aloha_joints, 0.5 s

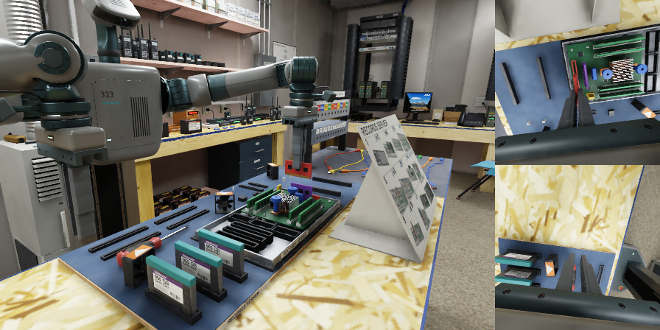R joints 87 58 -76 121 -86 101 -30, 509 -305 108, 0 0 -100, -100 -5 0, 13. L joints 106 46 -102 105 101 -87 -119, 588 256 121, -1 0 -100, 5 -100 0, 4. Torso joints 635. Camera 993 -475 325, -61 75 -24, 78 63 0
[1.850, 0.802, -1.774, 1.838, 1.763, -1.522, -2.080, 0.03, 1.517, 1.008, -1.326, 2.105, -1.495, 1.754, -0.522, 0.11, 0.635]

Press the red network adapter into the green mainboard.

[1.811, 0.773, -1.785, 1.764, 1.724, -1.493, -2.125, 0.00, 1.516, 1.009, -1.326, 2.105, -1.495, 1.754, -0.522, 0.11, 0.635]
